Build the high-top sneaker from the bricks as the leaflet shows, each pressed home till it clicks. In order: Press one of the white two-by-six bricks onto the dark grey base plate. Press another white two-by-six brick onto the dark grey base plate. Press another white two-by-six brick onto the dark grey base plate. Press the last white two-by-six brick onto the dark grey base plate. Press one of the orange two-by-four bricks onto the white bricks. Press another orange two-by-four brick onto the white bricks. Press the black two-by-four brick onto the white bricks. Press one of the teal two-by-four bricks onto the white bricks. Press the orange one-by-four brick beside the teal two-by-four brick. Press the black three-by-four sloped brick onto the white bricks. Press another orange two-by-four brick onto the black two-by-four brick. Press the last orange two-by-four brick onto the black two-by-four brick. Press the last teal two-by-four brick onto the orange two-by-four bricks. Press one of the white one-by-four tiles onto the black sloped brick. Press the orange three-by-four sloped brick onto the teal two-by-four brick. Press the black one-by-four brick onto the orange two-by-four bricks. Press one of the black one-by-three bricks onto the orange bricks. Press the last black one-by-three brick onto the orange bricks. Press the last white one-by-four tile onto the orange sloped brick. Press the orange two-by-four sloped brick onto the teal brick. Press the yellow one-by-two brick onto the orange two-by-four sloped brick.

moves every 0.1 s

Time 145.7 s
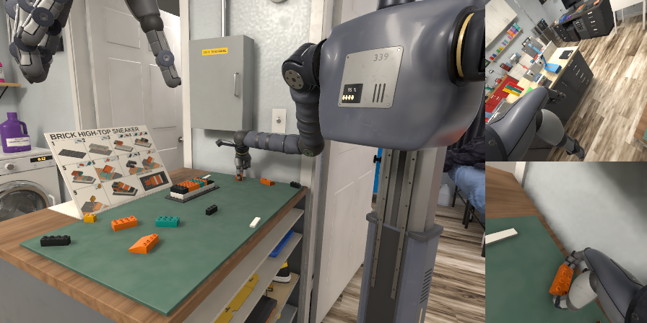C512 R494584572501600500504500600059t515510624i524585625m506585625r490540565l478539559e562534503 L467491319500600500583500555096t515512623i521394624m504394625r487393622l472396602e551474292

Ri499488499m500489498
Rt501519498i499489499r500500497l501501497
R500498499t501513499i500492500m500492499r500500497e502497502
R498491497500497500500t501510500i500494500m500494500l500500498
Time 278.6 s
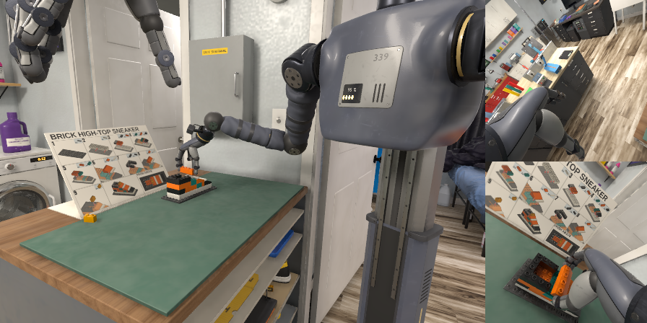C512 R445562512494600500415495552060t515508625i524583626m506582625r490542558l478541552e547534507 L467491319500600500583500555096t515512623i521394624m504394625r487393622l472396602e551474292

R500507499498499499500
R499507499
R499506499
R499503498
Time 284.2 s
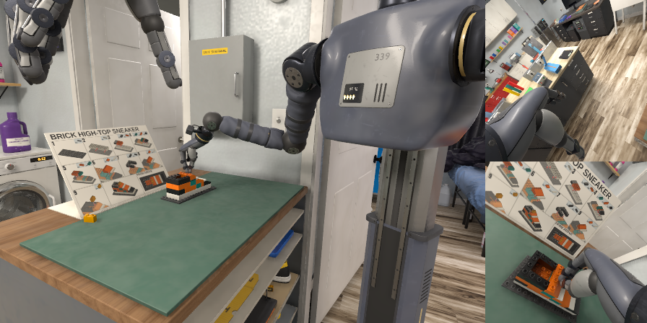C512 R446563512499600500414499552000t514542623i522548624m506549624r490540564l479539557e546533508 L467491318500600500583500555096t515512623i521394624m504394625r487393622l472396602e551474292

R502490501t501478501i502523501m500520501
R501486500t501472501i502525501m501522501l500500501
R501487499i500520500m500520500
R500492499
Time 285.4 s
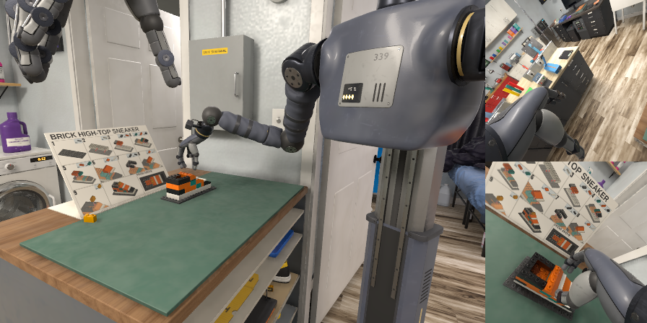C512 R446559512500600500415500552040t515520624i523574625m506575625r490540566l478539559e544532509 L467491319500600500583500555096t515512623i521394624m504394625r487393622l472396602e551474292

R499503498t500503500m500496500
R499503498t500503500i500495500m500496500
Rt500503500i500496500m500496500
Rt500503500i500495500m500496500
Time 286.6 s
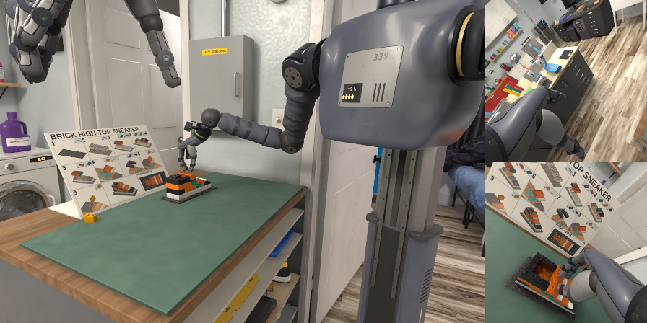C512 R445560511500600500414500552011t516532624i524556626m506560625r490540566l478539559e544532509 L467491319500600500583500555096t515512623i521394624m504394625r487393622l472396602e551474292

R500502500t499504500i500495500m500496500
R500505500t499504500i500495500m500496500
R501513499t500504500m500496500
R501520499t500505500m500496500
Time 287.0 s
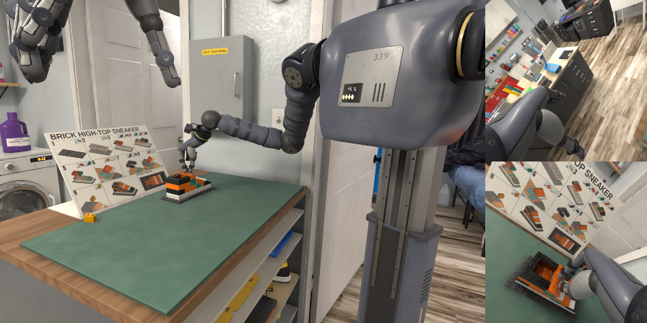C512 R445563511500600500415500552001t515536624i523550626m506556625r490540566l478539559e544533508 L467491319500600500583500555096t515512623i521394624m504394625r487393622l472396602e551474292

R501521500t500505500m500496500
R501526501500500498500t501505500m500496500
R499527502m500499500
R499528502t503517494i498491496m500493496r500500499l501500499
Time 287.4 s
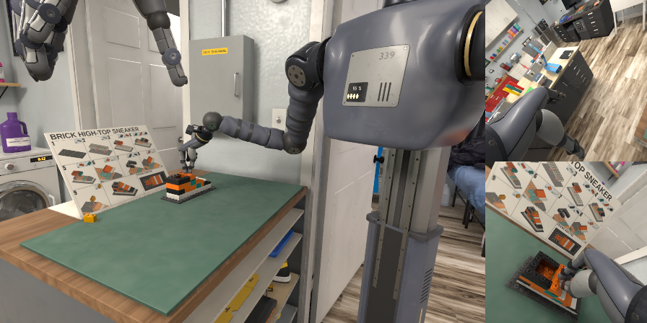C512 R445563510498600501414498551000t513539625i524552626m506551625r490540566l478539559e544533507 L469491317499600500583500555096t515512623i521394624m504394625r487393622l472396602e551474292

R499527503t506533483i495483491m499486491r500500497l501500497
R500524503t508544473i493478488m498481488
R501509503t508540474i493480489r500500497e504498503
R503496502t508537476r500500497l501501498
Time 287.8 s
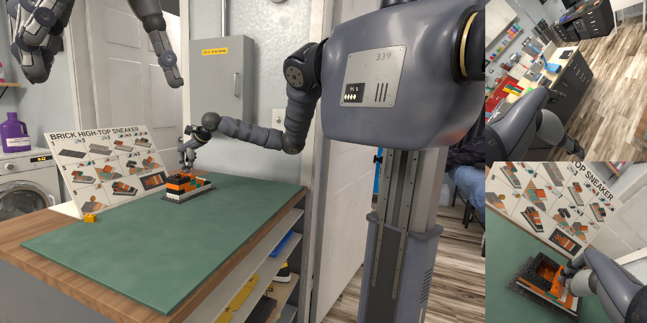C512 R444563510499600500414499551000t514547622i523546624m506550624r490540563l479539557e544533508 L468491318500600500583500555096t515512623i521394624m504394625r487393622l472396602e551474292

R505495505t507535477l501501498
R505500506i493482490r500500497l500501498
R504510503i494484491r500500497l500500498
R502517501t507533479i495485491m498483489l500500498
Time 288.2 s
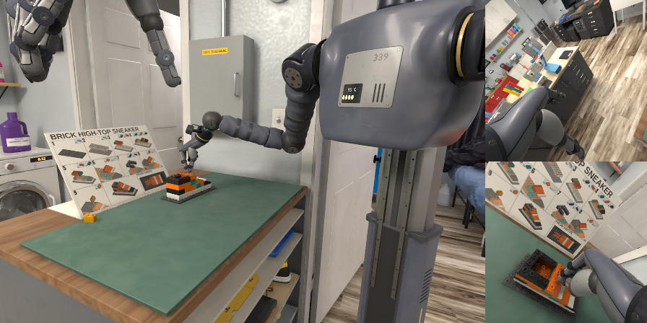C512 R446563512500600500414500552000t514547622i523545624m506550624r490540560l479540554e545533508 L467491319500600500583500555096t515512623i521394624m504394625r487393622l472396602e551474292

R501522500t506533480i495486492r500501498l500501498
R502526501t507535477i495486491m498482488r500501498
R503527501t507530482i497489494m498485491r500501497l500501498
R504527501t506522487i499494497m499489494
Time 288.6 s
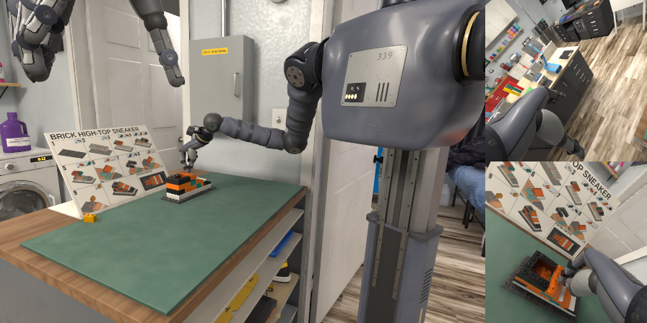C512 R445563512497600501414497551000t513547622i522543622m506550624r490541557l478541552e546533507 L468491318500600500583500555096t515512623i521394624m504394625r487393622l472396602e551474292

R504526501t505514492i501498500m498493497r500501497l500501498
R504523501t504510494i502501501m498495498
R504513499t503505496i502505502m498499499r500500501l500499501
R504502499t502496500i503511504m500504501r500499504l501498505
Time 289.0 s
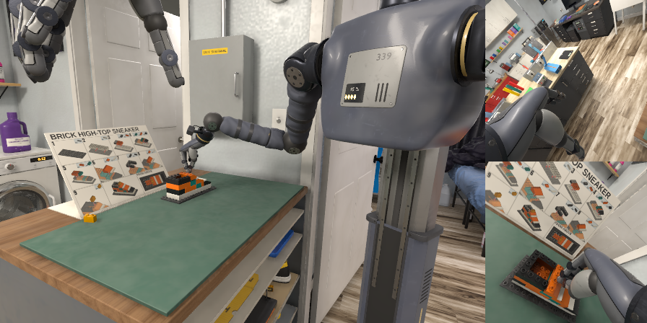C512 R446563513498600500414498552000t514545621i524544623m504550624r490541555l478542550e546533508 L468491318500600500583500555096t515512623i521394624m504394625r487393622l472396602e551474292

R502496499t501481502i504521504m500517503r500499508l501498507
R500490499t501472502i503530503m500521502
R501486499t501470502i500535500m501527501
R501486499i499521499r500500502l500500502
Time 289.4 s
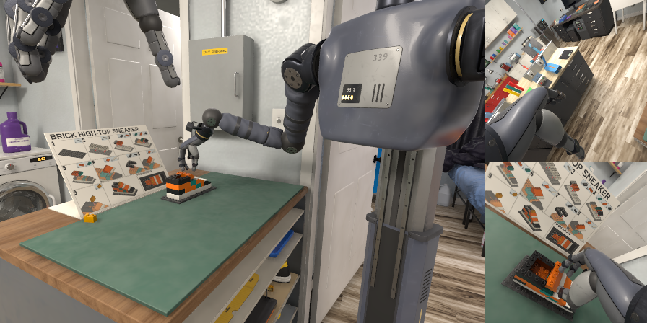C512 R446560513500600500414500552036t515521623i527573627m504572627r490540563l479540557e545532509 L467491319500600500583500555096t515512623i521394624m504394625r487393622l472396602e551474292

R500492500t500491500i498509499m502510499r500500502
Rt500498500i499500500m501502499l500500502
Rr500500502
Rt500501501i499498500r500500502
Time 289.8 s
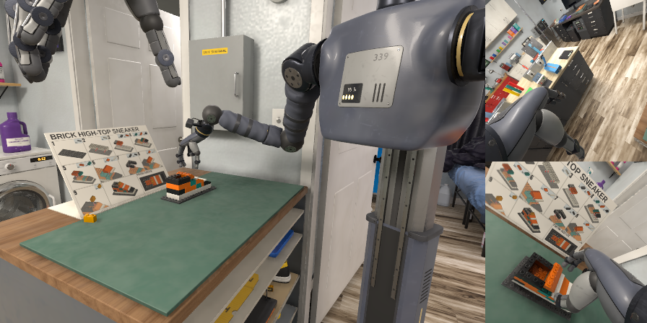C512 R446558513500600500414500552054t515512623i525581626m506581626r490540565l479540559e544532509 L467491319500600500583500555096t515512623i521394624m504394625r487393622l472396602e551474292

R500500499t500496501i499503500m500504500l500499501
R496500498502500499500t500491501i499509500m500510500
R490500497504500497500i499509500m501509500
R488501496505500497500e483494506
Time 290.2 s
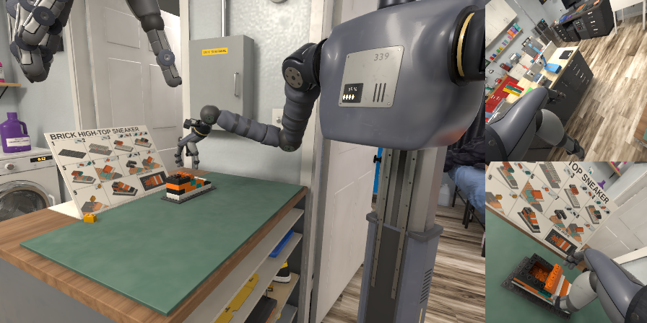C512 R444558512503600503414501552068t515506624i524588626m506589626r490540566l478539560e541531510 L467491319500600500583500555096t515512623i521394624m504394625r487393622l472396602e551474292

R490502497504500498500
R496504499502500498500
R499505500
hold
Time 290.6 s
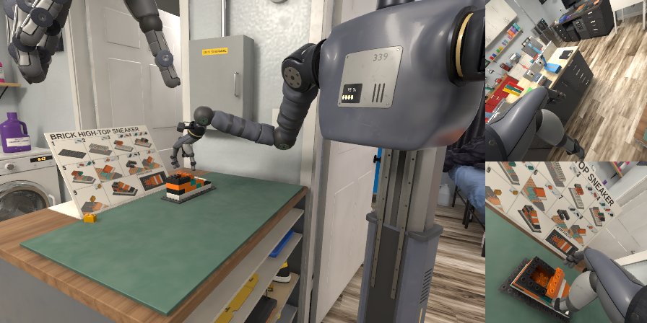C512 R441559512506600507414501552072t515504624i524590626m507590626r490540566l478539560e537530511 L467491319500600500583500555096t515512623i521394624m504394625r487393622l472396602e551474292

hold
hold
R501509499
R501518498
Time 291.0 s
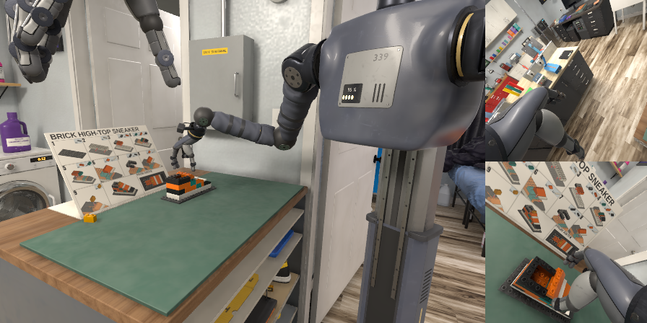C512 R442561511505600507414501552072t515503624i524590626m507590626r490540566l478539560e538530511 L467491319500600500583500555096t515512623i521394624m504394625r487393622l472396602e551474292

R501518499500501501500
R500513500t500504500i500497500m500496500
R500508500500500500500t500505500m500495500
Ri500496500
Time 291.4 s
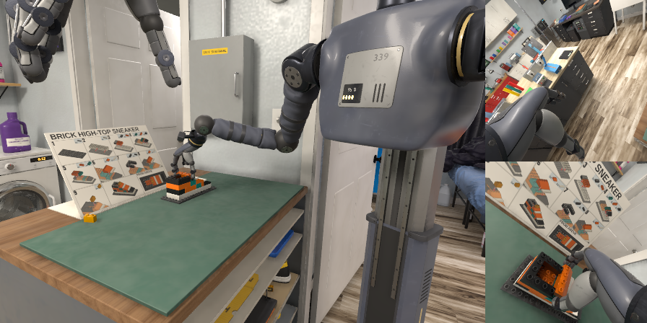C512 R442567511505600507415501552066t515506624i524588626m506587626r490540566l478539560e539532509 L467491319500600500583500555096t515512623i521394624m504394625r487393622l472396602e551474292

Rt500504500i500496500m500496500
R500499500t500501500i500501500m500499500
R501493500t501513500i499496500m500493499r500500499l501500498
R501486500499500501500t501525497i499490499m500488497r500500497
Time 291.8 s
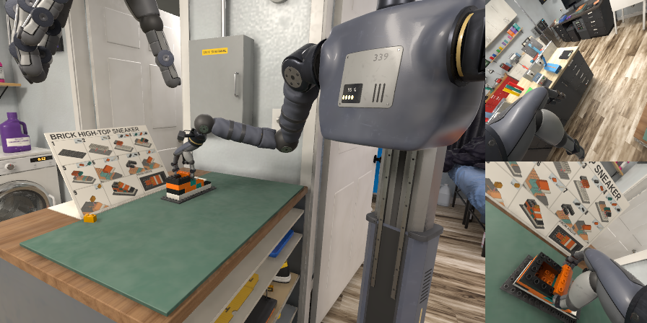C512 R442565511505600507415501552060t515510625i523585626m506585626r490540566l479539559e539532509 L467491319500600500583500555096t515512623i521394624m504394625r487393622l472396602e551474292

R503482501493500505500t502529495i499486499m499485497l501501497
R505483503486499509500t501524496i499489499m499487497r500500497
R507492505484499510500t500520497i500490499m500488498r500500497l501500497
R507502505484500510500t500514499i500493500m500491499l500500498
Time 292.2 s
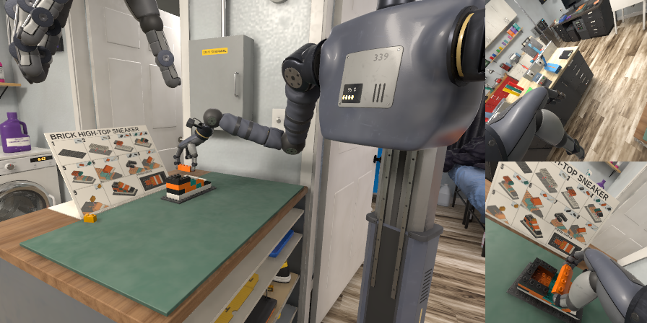C512 R443560512492599487414500552058t515511624i523584625m506584625r491540562l479539556e545533508 L467491319500600500583500555096t515512623i521394624m504394625r487393622l472396602e551474292

R505507503488500507500t500510499i500495500m500493499r500500497l500500498
R503507501493500504500t500508499i500497500m500495499r500500497l500500498
R501507501497500502500t500506500i500498500m500496500l500501498
R500506500t500505500r499501498
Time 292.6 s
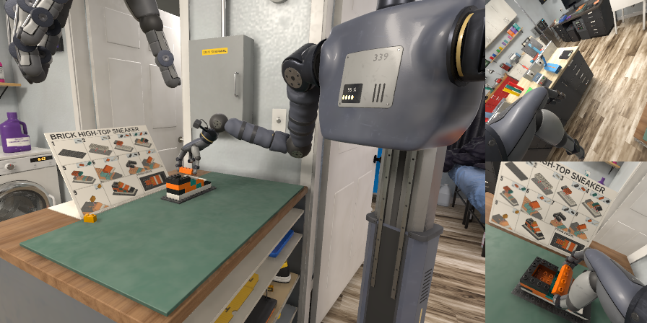C512 R444563512486597478414500552060t515510624i524585625m506584625r491540559l479540553e550536504 L467491319500600500583500555096t515512623i521394624m504394625r487393622l472396602e551474292

R500503499t500504500i500499500m500497500r499502500
Rt500506500m500496500l500500501
Rt500508500i500498500m500495499
R500500500t500509500i500497500r500501499l500501500
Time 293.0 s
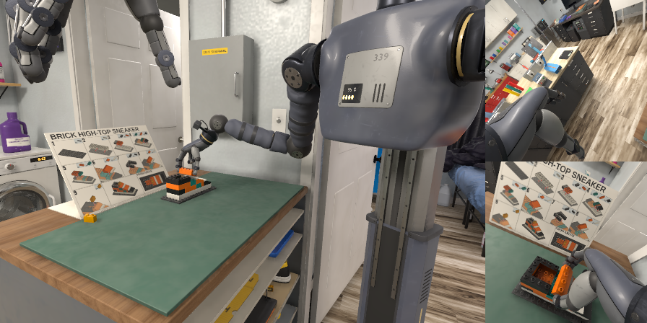C512 R444564512486597478414500551060t515510625i524585625m507584625r490542559l478540554e550536504 L467491319500600500583500555096t515512623i521394624m504394625r487393622l472396602e551474292

R500501500l500501499
R500503500r500501498l500501498
R499505499499499499500m500494499
R498504497
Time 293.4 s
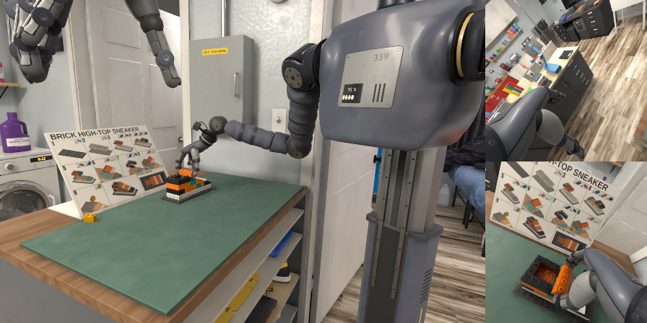C512 R444565512487597477414501551060t515510625i524585625m507584625r490543557l478542552e550536504 L467491319500600500583500555096t515512623i521394624m504394625r487393622l472396602e551474292

R498502497500500500500t500509499i500496500r500500499
R499502498t500511499l500500499
R500502499m499493499
R501502500t500510499m500494499r500501499
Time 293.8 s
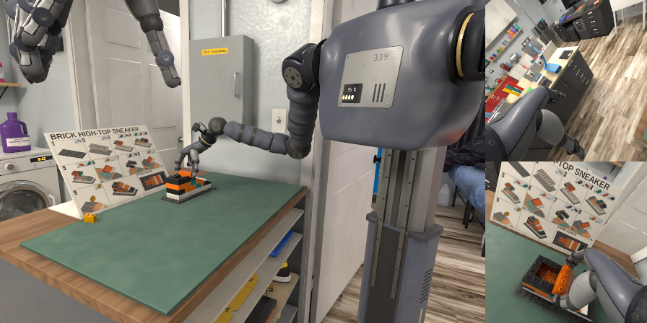C512 R444566511487597477414500551059t515510624i524585625m506584625r490542556l478542551e550537503 L467491319500600500583500555096t515512623i521394624m504394625r487393622l472396602e551474292

R500503500t500508500i500497500m500495500
R500502499504500497500t500507500e497497504
R499501498508500495500t500506500i500498500m500496500r500499501l501500501
R498501497510500495500r500499502
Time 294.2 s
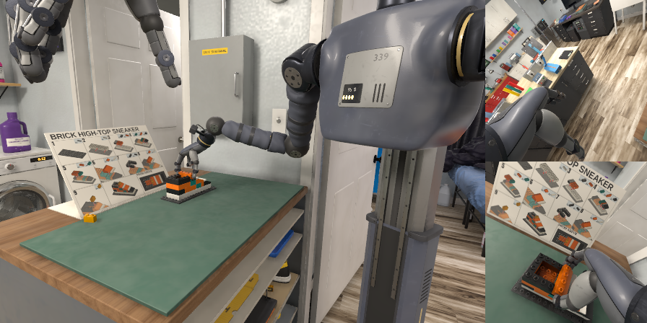C512 R443567511492599485414501551060t515509624i524585625m507584626r490543556l478542551e548536505 L467491319500600500583500555096t515512623i521394624m504394625r487393622l472396602e551474292

R498502497510500494500l501499502
R499501498508500495500t500507500
R499500498506500496500t500508500m500495499
R500501499504500498500
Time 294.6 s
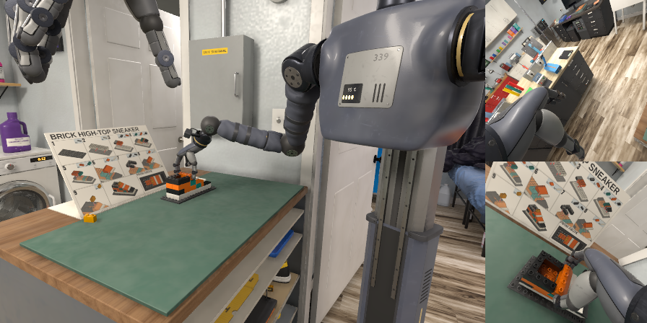C512 R443567510499600496414501551060t515510625i524585625m507584626r490542558l479541553e544535506 L467491319500600500583500555096t515512623i521394624m504394625r487393622l472396602e551474292

R500500500
Rt501510499i500497500r500500499l500501499
R500500500t501511499i499496500m499494499
Rr500501498
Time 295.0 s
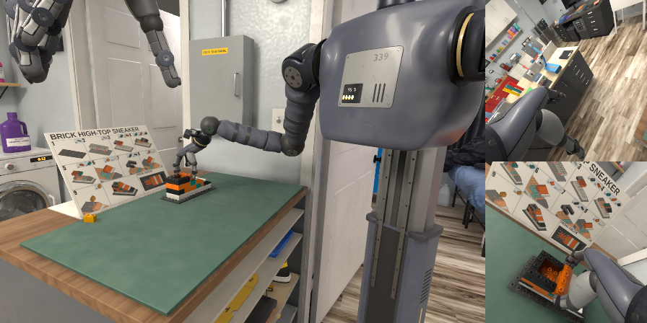C512 R443567510499600497414500551059t515510624i524585625m506584625r490542557l478541552e544535506 L467491319500600500583500555096t515512623i521394624m504394625r487393622l472396602e551474292

R501500500499500502500t500509499l500500499
R502500499499500504500t500508500i500497500m500495500
Rt500507500i500498500m500496500
R500500500t500505500r500499501l501500501
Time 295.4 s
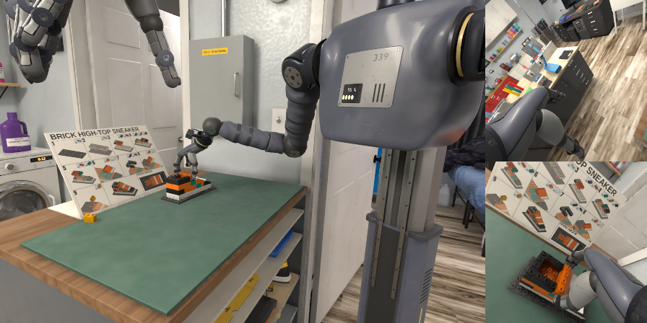C512 R443567510495600496414498551060t515510624i523585625m506585626r490543556l478541551e546536505 L467491319500600500583500555096t515512623i521394624m504394625r487393622l472396602e551474292

R499501501i500498500r500499502l501499502
R499501501500500499500t500506500
R499502500501500497500t501508500l500500501
R499503500501500496500t500506500m500497499
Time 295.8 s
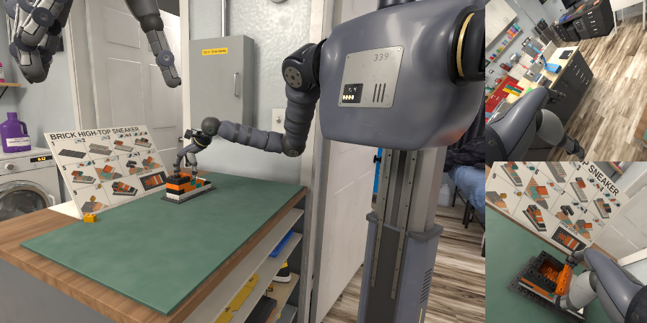C512 R443568510498600497414500551060t515509624i524585625m506584626r490542558l478541553e545535506 L467491318500600500583500555096t515512623i521394624m504394625r487393622l472396602e551474292

R499502500t500502500i500499500m500499500
R500501500t500499500i500501500m500501500
R500500500t500498500i500503500m500502500
R500499500t500497500i500504500m500503500
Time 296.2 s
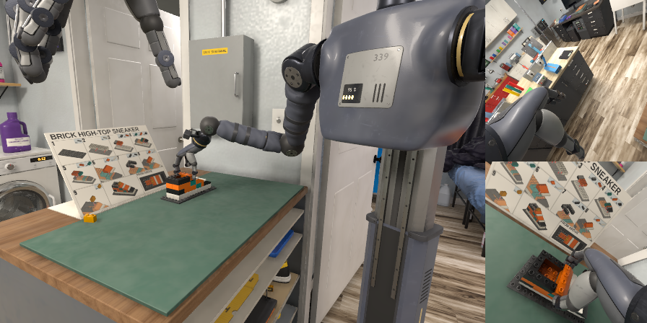C512 R443568510499600497414501551064t515507624i524586625m506586625r490542558l478541553e544535506 L467491319500600500583500555096t515512623i521394624m504394625r487393622l472396602e551474292

R500494500i500502500
R500488500m500502500l500499500
R500486500502500500500r500498503l501498503
R500488500503500499500t500505500i500496500m500496500r500498508l501498507
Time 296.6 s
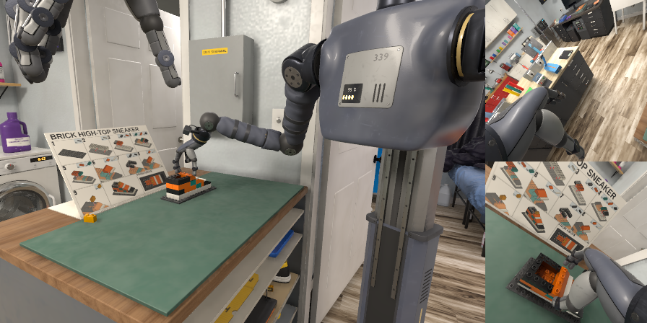C512 R443563510499600499414500551067t515506624i524588625m506588625r490541560l479539554e543534507 L467491319500600500583500555096t515512623i521394624m504394625r487393622l472396602e551474292

R502492502i500495500m500495500
R505497504501500500500t500505500m500495500
R505500503t500505500i500495500m500495500
R504500502t500504500i500495500m500495500
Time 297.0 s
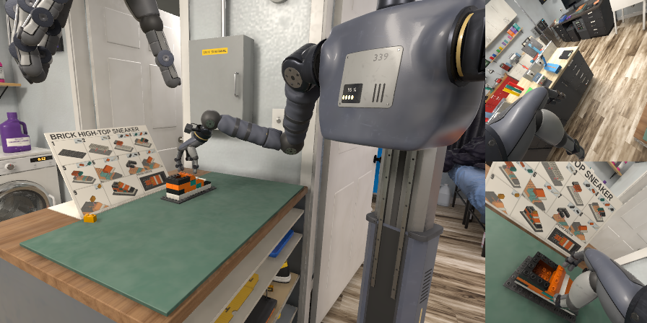C512 R445562511500600500414500551055t515512624i524582625m506581626r490540566l479539560e544533508 L467491319500600500583500555096t515512623i521394624m504394625r487393622l472396602e551474292

R504499502t500504500i500495500m500495500
R504500503t500504500i500495500m500495500
R502500502t500504500i500495500m500495500
Rt500504500i500495500m500495500
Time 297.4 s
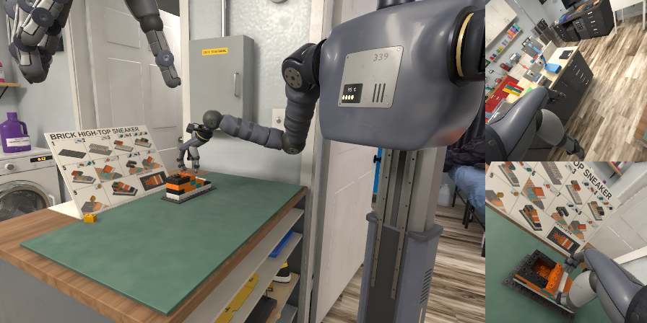C512 R446562512500600500414500551044t515517624i524575626m506575626r490540566l479539560e545533508 L467491319500600500583500555096t515512623i521394624m504394625r487393622l472396602e551474292

Rt500504500i500495500m500495500
Rt500504500i500495500m500495500
Rt500504500i500495500m500495500
Rt500504500i500495500m500495500
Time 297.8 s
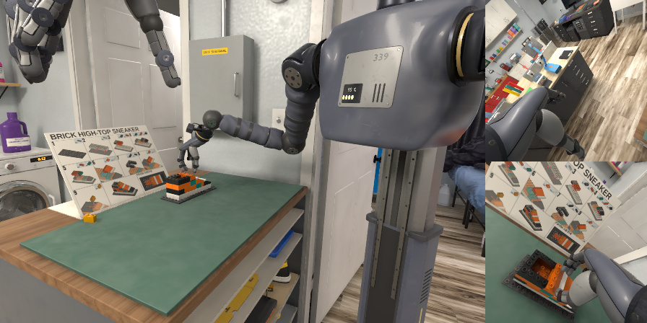C512 R446562512500600500414500551033t515521624i524569626m506569626r490540566l479539560e545533508 L467491319500600500583500555096t515512623i521394624m504394625r487393622l472396602e551474292

Rt500504500i500495500m500495500
Rt500505500i500495500m500495500
Rt500505500i500495500m500494500
Rt500505500i500494500m500494500
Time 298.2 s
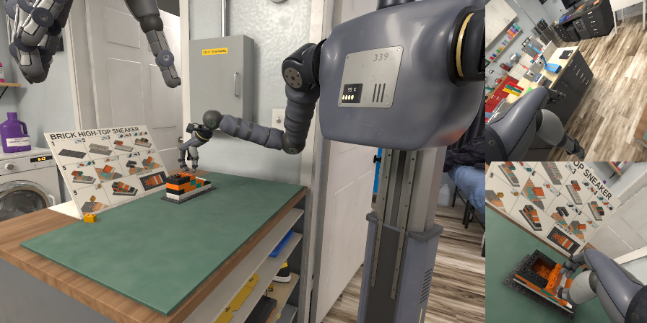C512 R446562512500600500414500551021t515526624i524563626m506562626r490540566l479539560e545533508 L467491319500600500583500555096t515512623i521394624m504394625r487393622l472396602e551474292

Rt500505500i500494500m500494500
Rt500505500i500494500m500494500
R500502500t500505500i500494500m500494500
R500505500t500505500i500494500m500494500
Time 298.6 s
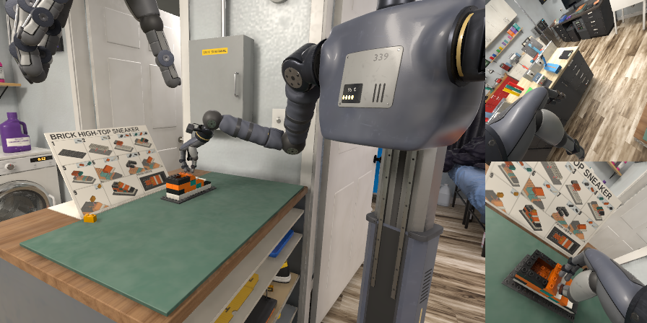C512 R446562512499600500414499551008t515532625i524556626m506555626r490540566l479539560e545533508 L467491319500600500583500555096t515512623i521394624m504394625r487393622l472396602e551474292

R501511500t500505500i500494500m500494500
R502519499t500505500e504502497
R502524499t500505500e505502497
R501521500t500505500
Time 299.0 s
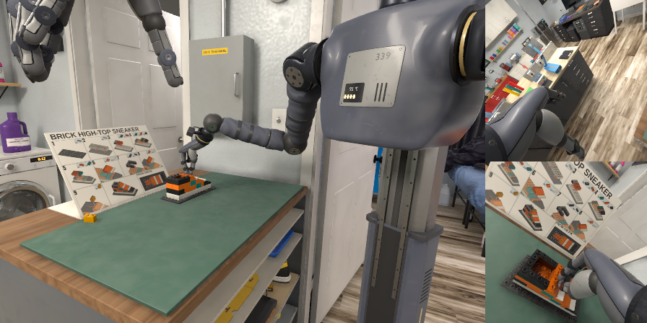C512 R445564513497600501414497551000t515537625i523547624m506550626r490540566l479539560e546534507 L468491318500600500583500555096t515512623i521394624m504394625r487393622l472396602e551474292

R503522499t500506500i501502501
Rt500504499i501502501m500499499
Rt501506498r500500498l500500498
R503519499t501505498
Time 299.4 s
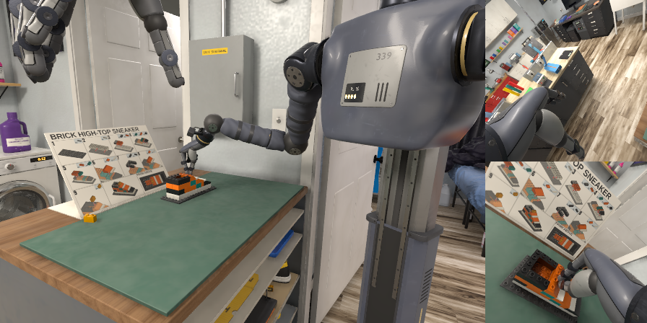C512 R445564513496600501414496551000t515538625i523547624m506549625r490540565l479539559e546534507 L468491318500600500583500555096t515512623i521394624m504394625r487393622l472396602e551474292

R503509499t501504499i501505501m500501500
R503498499t500502499i501507501m500504500r500500501l500500501
R501492500t500491500i502513501m500514500
R500487500t500482500i500517500m500521500
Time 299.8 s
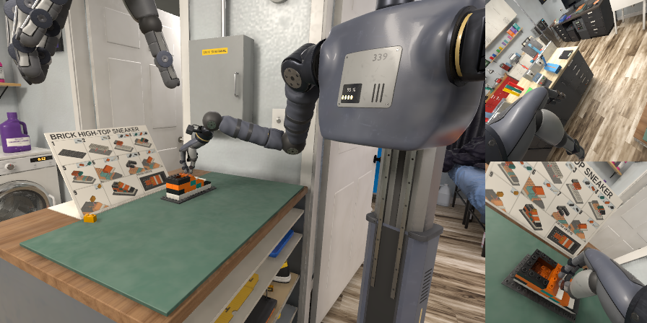C512 R445562512500600500414500551006t515536624i524557626m506558625r490540565l479539559e546533508 L467491319500600500583500555096t515512623i521394624m504394625r487393622l472396602e551474292

R501485500t500475500i501527500m500522500
R502486499i499520500m500518501
Rm500510500
R499498500m500505500
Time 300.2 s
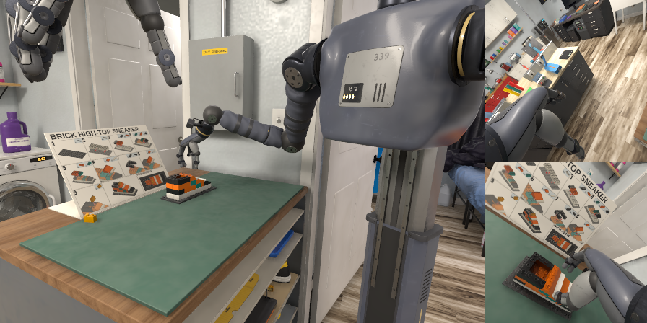C512 R446558512500600500414500551049t515515624i524579626m506579625r490540566l479539559e545532509 L467491318500600500583500555096t515512623i521394624m504394625r487393622l472396602e551474292

R499500501
hold
hold
hold
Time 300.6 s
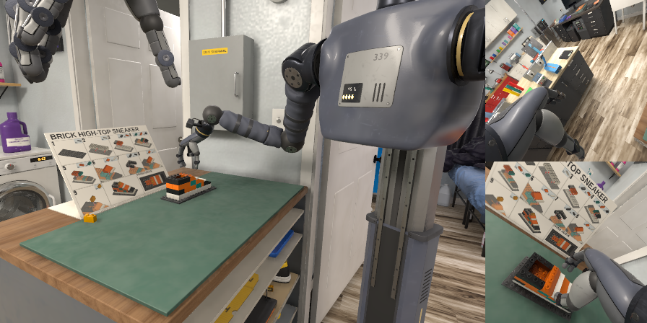C512 R446558512500600500414500551051t515514624i523579626m506580625r490540566l479539559e544532509 L467491319500600500583500555096t515512623i521394624m504394625r487393622l472396602e551474292

Rt500499500i500502500m500499500
Rt500494501i498508501m499491497
Rt500485501i495517500m499474481
Rt500478500i494521499m499467462
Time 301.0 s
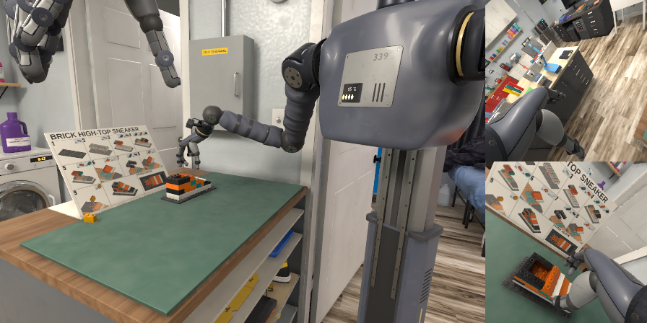C512 R446558512500600500414500551058t515504625i520592627m505561614r490540566l479539559e544532509 L467491319500600500583500555096t515512623i521394624m504394625r487393622l472396602e551474292

Rt501480498i494518497m500475457
Rm501490469
Rm501498485
hold
